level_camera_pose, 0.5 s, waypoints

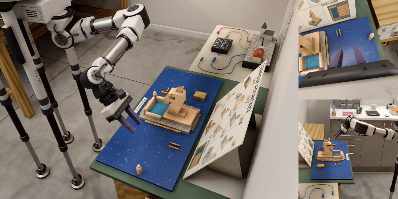R -83 692 658, 59 76 -28, -44 1 -90, 34. Base. Camera 807, -3 66 75, 100 5 0
R479673414559576472456501410034 B500500500

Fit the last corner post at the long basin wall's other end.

R478682386559575471456500410034
